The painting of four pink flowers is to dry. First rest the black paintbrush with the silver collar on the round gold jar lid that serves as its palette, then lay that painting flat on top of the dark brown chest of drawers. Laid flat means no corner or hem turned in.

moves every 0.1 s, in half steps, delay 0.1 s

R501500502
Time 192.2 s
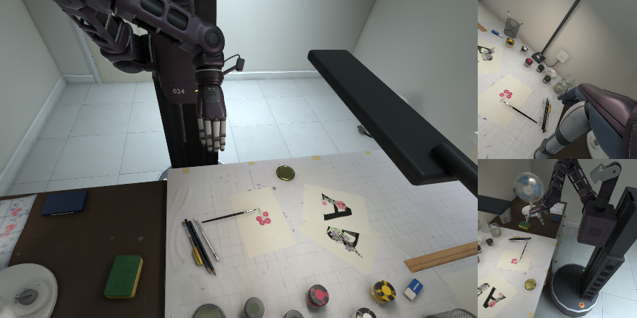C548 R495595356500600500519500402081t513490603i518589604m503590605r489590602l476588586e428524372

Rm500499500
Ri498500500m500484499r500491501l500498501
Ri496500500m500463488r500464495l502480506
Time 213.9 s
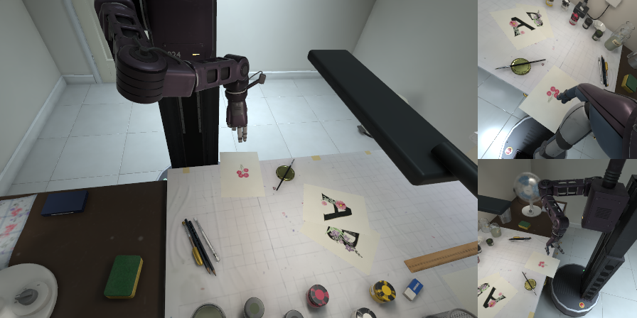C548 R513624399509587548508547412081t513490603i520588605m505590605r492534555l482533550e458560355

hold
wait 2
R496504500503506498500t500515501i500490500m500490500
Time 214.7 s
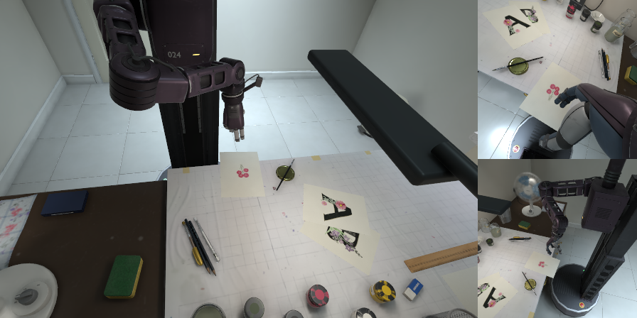C548 R511626399517584552503552415057t513506604i520575605m505577605r492534555l482533550e454563353

R473526496524532485500t500507500m500488500e426558493
R473526496525532487500t500509500i500499500m500498500e426550495
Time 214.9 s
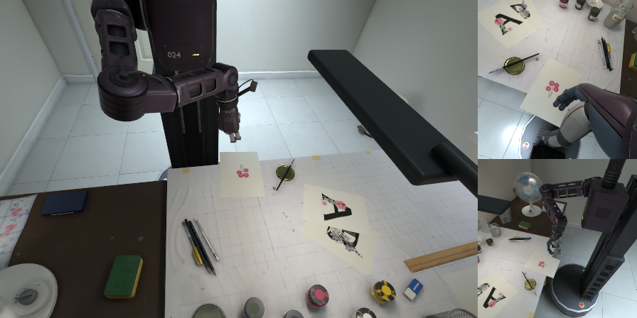C548 R509628398526579556497558419043t513512604i520566605m505569605r492534555l482533550e447569352

R475526497525532487500t500503500i500498500m500497500
R475528495525532487500t500507499i500494499m500495499l501500499
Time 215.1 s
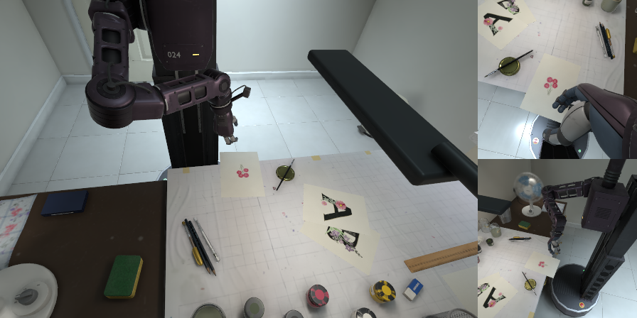C548 R506631398538571559490567426036t513518604i520565605m505566605r492534555l482533550e437576352

R475528495522532486500t500498500i500498500m500497500l501500500
R473528496522532486500
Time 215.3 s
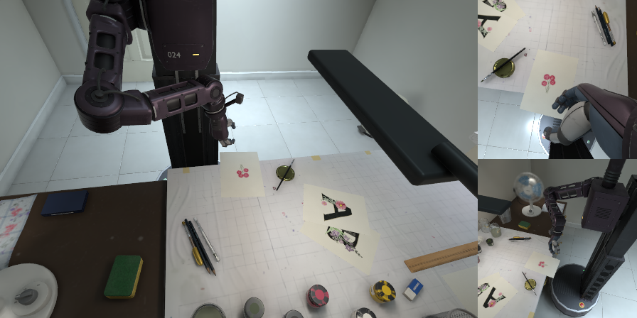C548 R504633398545566560487571431031t513519604i520561605m505563605r492534555l482533550e433579352

R475526497524532485500
R475528497525532487500
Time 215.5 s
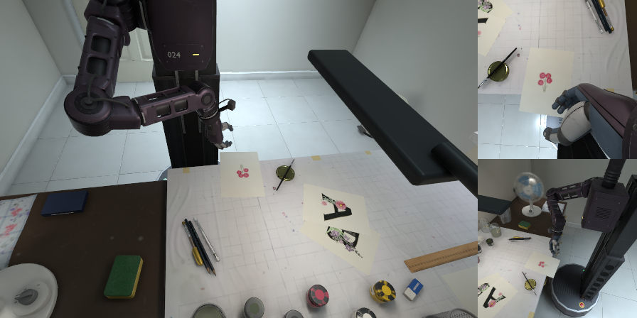C548 R502635397554560559484577438034t513517604i520563605m505563605r492534555l483533550e426583353

R475528497525532487500
R476528499524532485500
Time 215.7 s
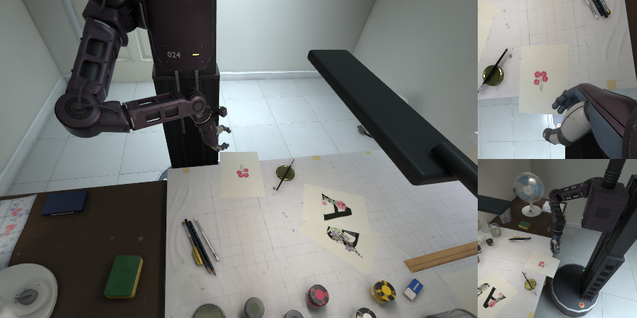C548 R499638397565550557481583448035t513516604i520563605m505563605r492534555l483533550e415589357

R476528499524532485500
R476528499524532485500
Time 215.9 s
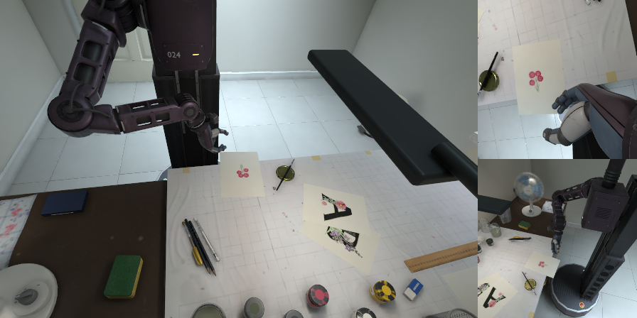C548 R497640396573542553480588457035t513516604i520563605m505563605r492534555l483533550e408593361

R477528498525532487500
R477528498525532487500
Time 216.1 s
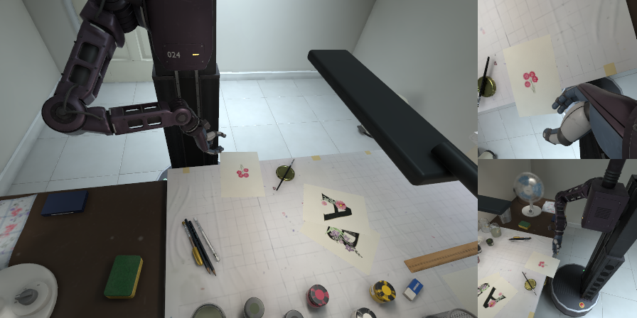C548 R496642396579536550481591464035t513516604i520563605m505563605r492534555l483533550e405595363

R477528498524532485500
R477530498522532486500
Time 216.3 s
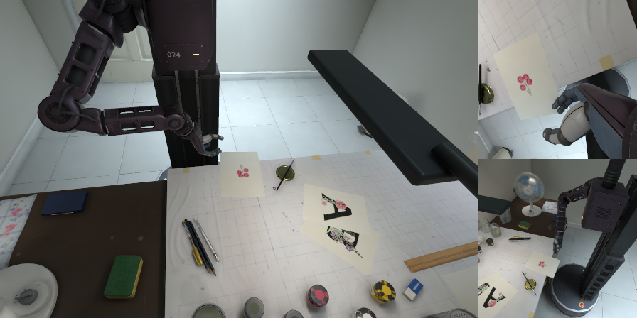C548 R494644396585529544482595474035t513516604i520563605m505563605r492534555l483533550e399597367

R478536500522532486500
R484556498523528488500
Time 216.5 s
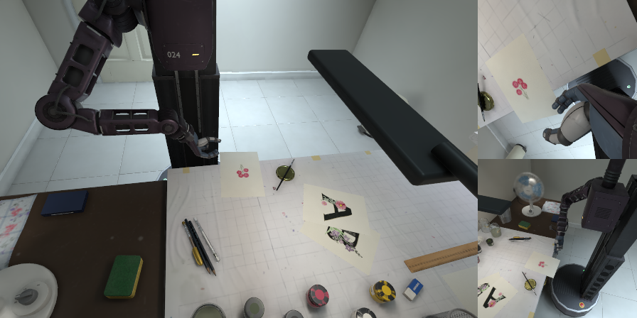C548 R492647395591522536484597482035t513516604i520563605m505563605r492534555l483533550e393600372

R491574497520526490500e484528541
R495574496513520491500e498524530
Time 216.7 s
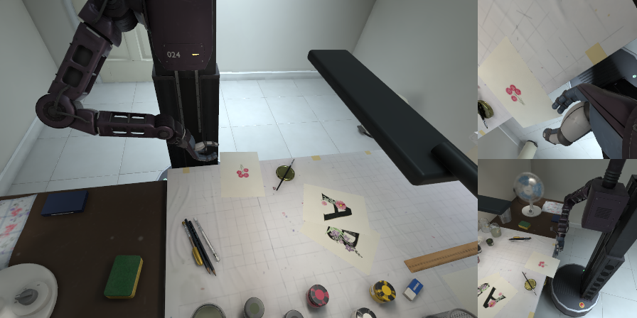C548 R490652395594515529487599491035t513516604i520563605m505563605r492534555l483533550e389602377

R499556498508512495500e504520521
R500532500505506497500e503512512
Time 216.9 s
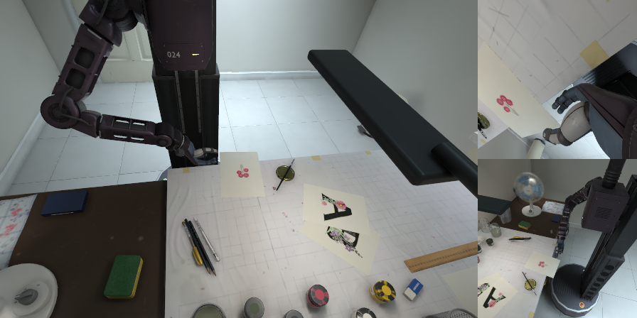C548 R490659394596511524489599496035t513516604i520563605m505563605r492534555l483533550e389605380

hold
hold
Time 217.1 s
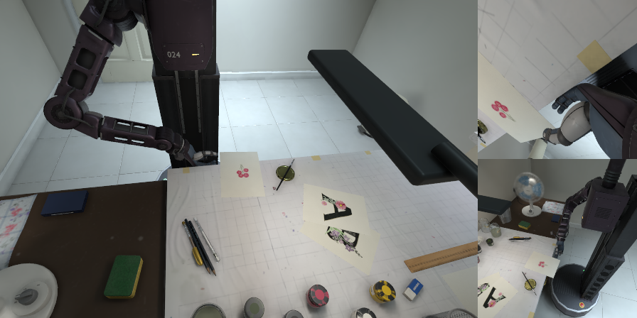C548 R490662394597510523490599498035t513516604i520563605m505563605r492534555l483533550e390606381

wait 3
R502500499
hold
hold
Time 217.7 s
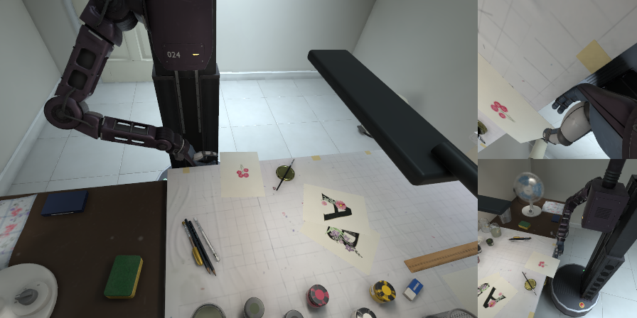C548 R490662394597510522490599498035t513516604i520563605m505563605r492534555l483533550e390606381

hold
R516500502t500504500i500495500m500495500
R528500503
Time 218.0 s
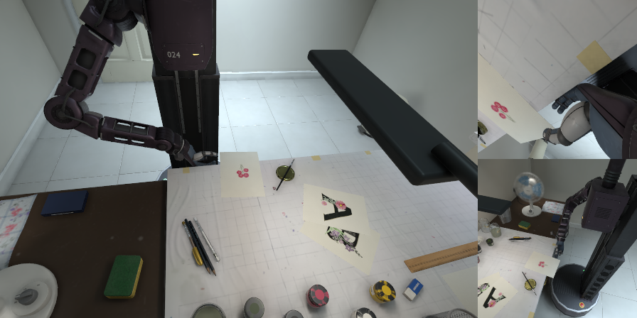C548 R490662394597510522490599498035t513516604i520563605m505563605r492534555l483533550e390606381

R539500506t500504500i500495500m500495500
R542502506t500504500i500495500m500495500
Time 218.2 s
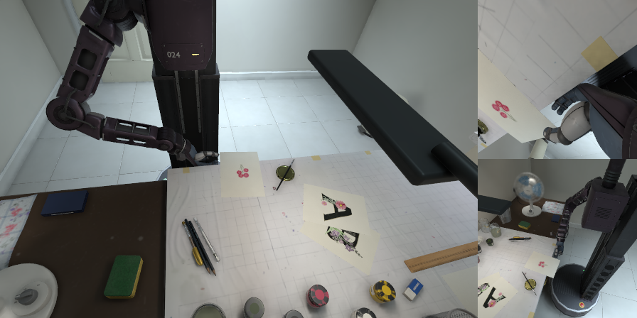C548 R492662394597510522490600498029t513518604i520560605m505560605r492534555l483533550e391607381

R542500506t500504500i500495500m500495500
R535500506t500504500
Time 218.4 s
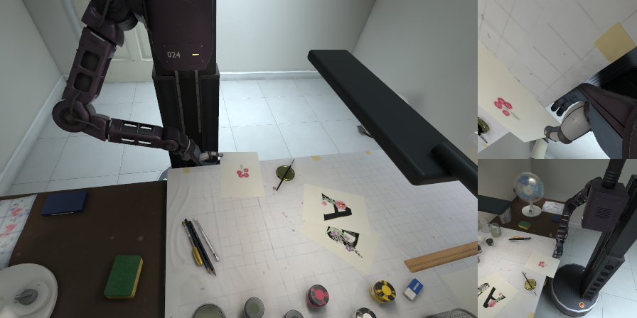C548 R497662395597510523490599498023t513521604i520556605m505556605r492534555l483533550e396610382

R521500503t500502500i500499500m500499500
Rt500508498i500496499m500496499r500500499l500500499
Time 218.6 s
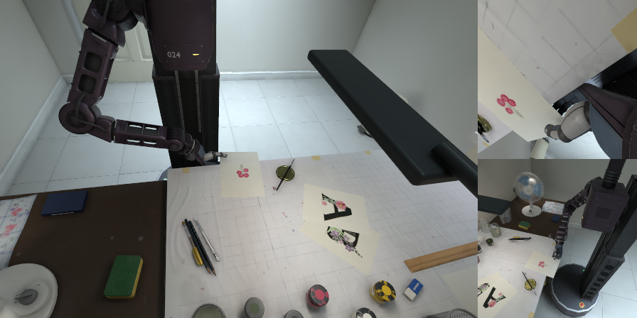C548 R500662395597510523490599498018t513523604i520554605m505554605r492534555l483533550e398611382

Rt500502500i500498500m500499500r500499500l499500500
Rt500507498i500496499m500496499r500500499l500500499
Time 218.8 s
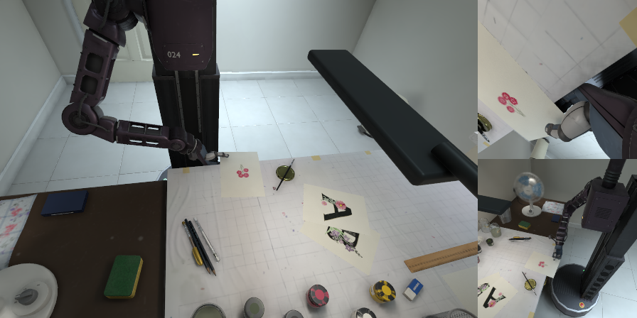C548 R500662395597510522490599498013t513527604i520552605m505552605r492534555l482533550e398611382

Rt500498501i500502501m500502501r500500501l500500501
Rt500502501i500496501m500496501
Ri500496500
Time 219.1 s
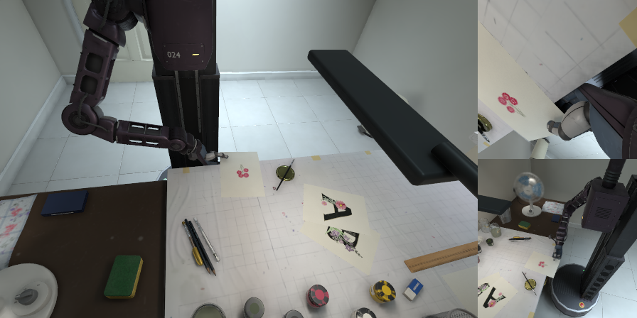C548 R500662395597510522490599498012t513528604i520552605m505552605r492534555l482533550e398611382

Rt500504501i500493500m500495500
Rt500505500i500493500m500494500
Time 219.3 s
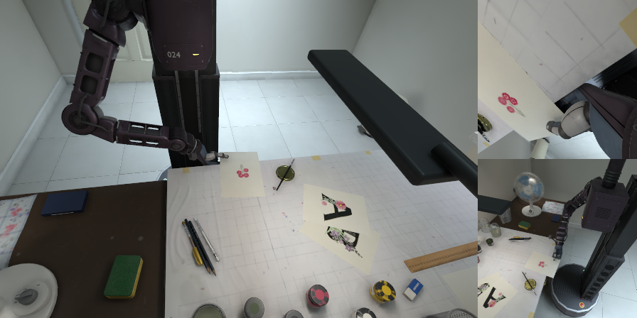C548 R500662395597510522490599498008t513528605i520549606m505549606r492534556l482533550e398611382

Rt500506500m500494500
Rt500506499i500493498m500494499
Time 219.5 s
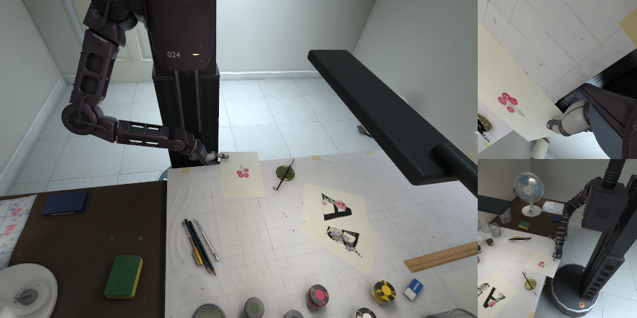C548 R500662395597510522490599498000t513532605i520544606m505545606r492534556l482533551e398611382

R501490502t500506499m500494499
R501474502t500507499
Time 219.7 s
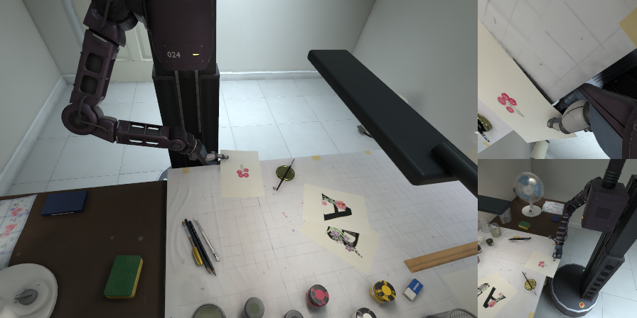C548 R500662395597510522490599498000t513533605i521542606m505543606r492534556l482533551e398611382

R502452496496500500500t500506498i498497499m500497498r500500499l500500499e491488489
R504432488490500499500t500507498i498497499m499497498r500500498l500500498
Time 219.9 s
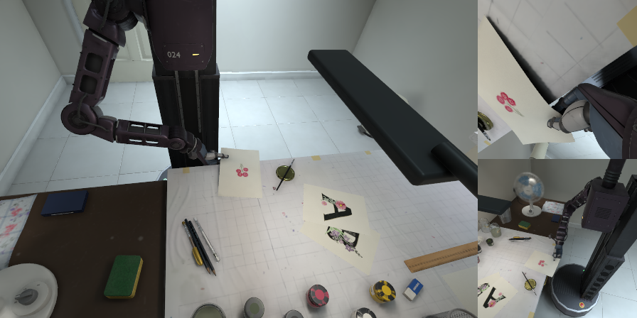C548 R500659395597510522490599498000t513533606i522542605m506542607r492534556l482533550e397610381

R508420478481498496500t500507498i498496499m499496498
R508412469471496492500r500500498l500501498
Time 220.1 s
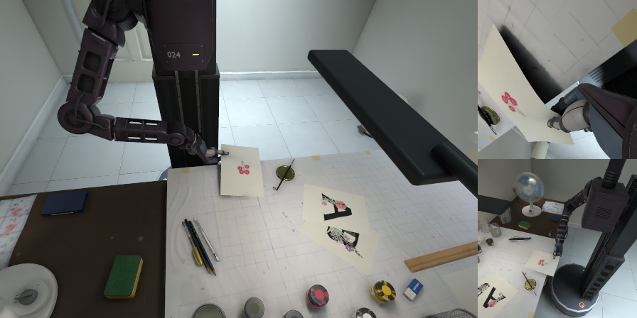C548 R500654394597511522490599495000t513533605i521542606m506542606r492534555l482533550e397609380

R508412461466496491500
R510418460466496491500
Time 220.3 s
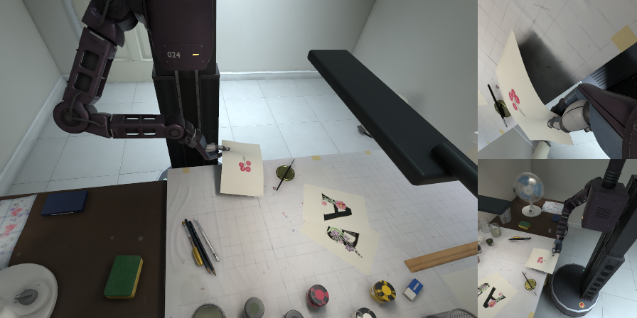C548 R501644391597511522493598484000t512533606i520541605m505542606r492534553l482533548e395607378

R510432467470496493500e499480477
R508448476477498494500e501482480
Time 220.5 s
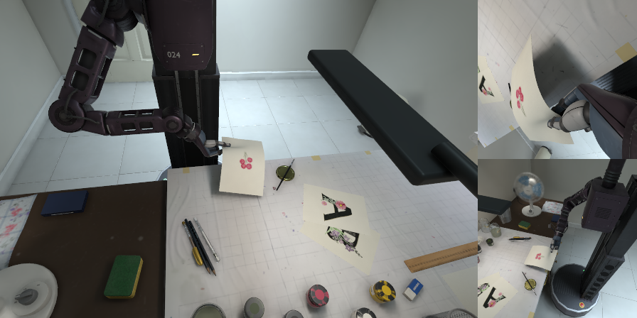C548 R501638388597511522495597475000t512533606i520541605m505542606r492534553l482534548e395606377

R505468485485500495500
R503486493493500497500
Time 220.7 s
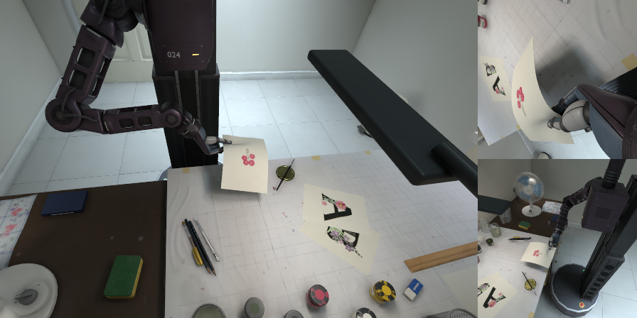C548 R502633385597511523497594467000t512533606i520541605m505542606r492534553l482534548e395604375

hold
hold
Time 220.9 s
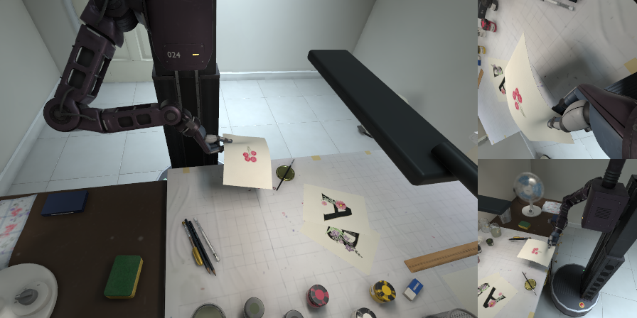C548 R502631384597510522498593464000t512533606i520541605m505542606r492534553l482534548e395603374

hold
hold
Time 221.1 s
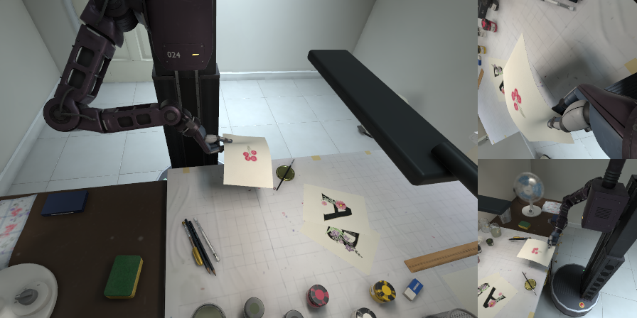C548 R502631384597510522498593464000t512533606i520541605m505542606r492534553l482534548e395603374

hold
hold
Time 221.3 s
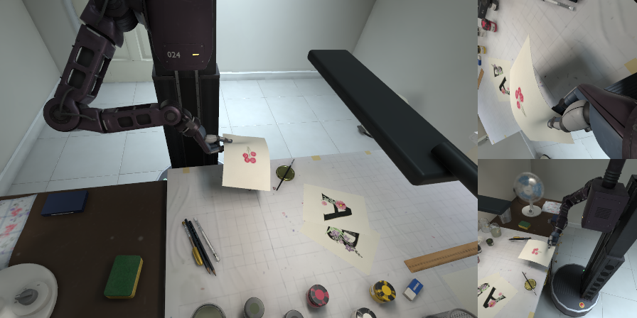C548 R502631384597510522498593464000t512533606i520541605m505542606r492534553l482534548e395603374

hold
R483500492
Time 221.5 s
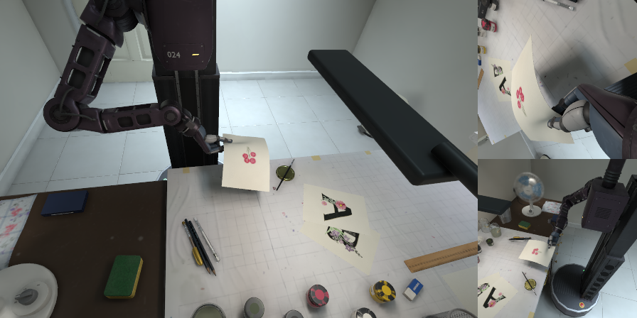C548 R502631384597510522498593464000t512533606i520541605m505542606r492534553l482534548e395603374

R462500482
R432502465498500501500
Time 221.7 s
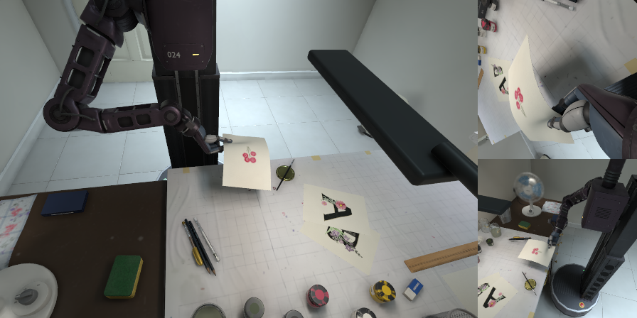C548 R502631384597510522498593464000t512533606i520541605m505542606r492534553l482534548e394603374

R413502454
R399502446497500502500
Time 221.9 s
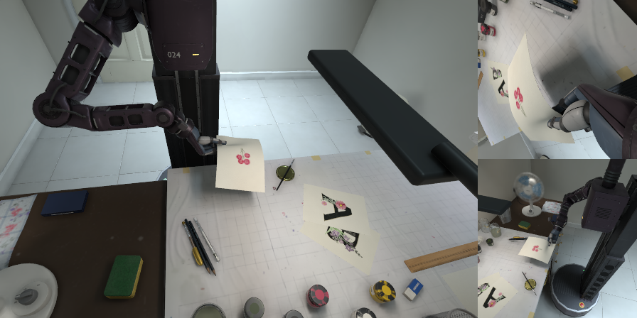C548 R496631381597511522498593464000t512533606i520541605m505542606r492534553l482534548e388599375

R392502443e412404507
R392502443498498501500e423398507
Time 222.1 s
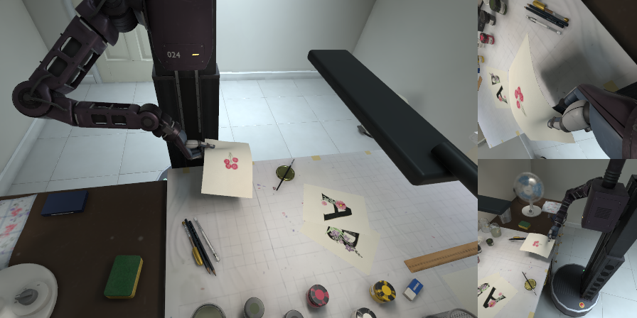C548 R483631374597512522497593463000t512533606i520541605m505542606r492534553l482534548e375588376

R395500444498498501500e438398507
R413500454e456414505
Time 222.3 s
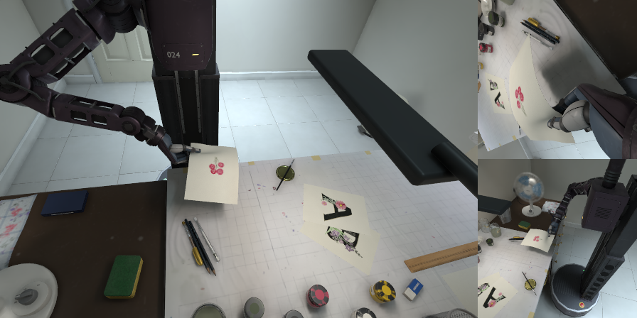C548 R476632371597512522497593463000t512533606i520541605m505542606r492534553l482534548e372583376

R435500466e476434499
R452500474
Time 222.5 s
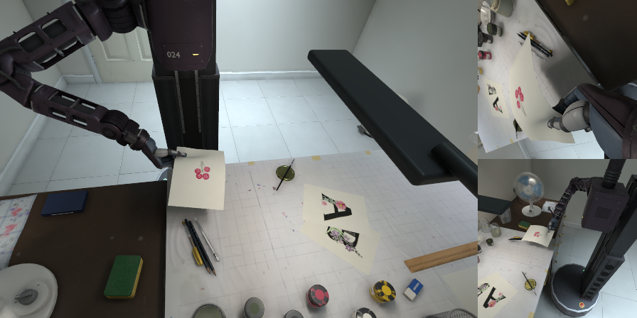C548 R465632365597512523497593462000t512533606i520541605m505542606r492534553l482534548e366571377

R457500478e497442485
R455502474498500504500e492450495
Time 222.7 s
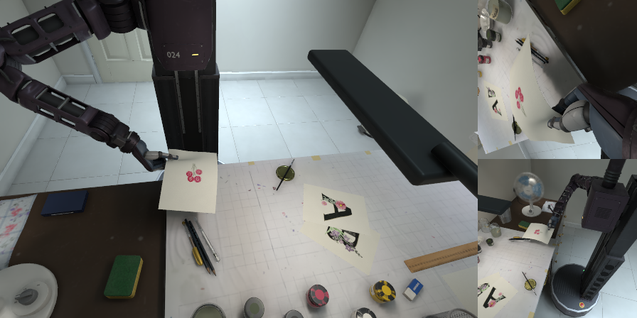C548 R461632363597512523497593462000t512533606i520541605m505542606r492534553l482534548e366569377

R451502472e481484522
R449502473498500501500e466510548
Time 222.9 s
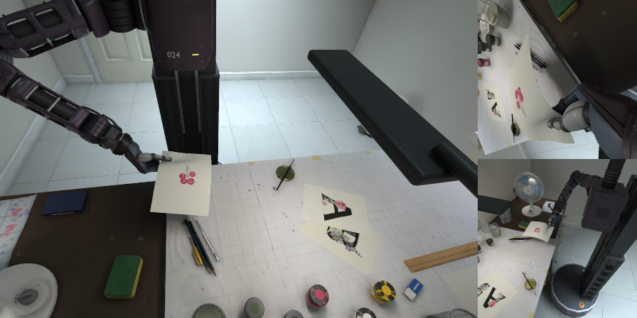C548 R456632360597513522496592462000t512533606i520541605m505542606r492534553l482534548e364563377

R446500475e467516552
R441502474
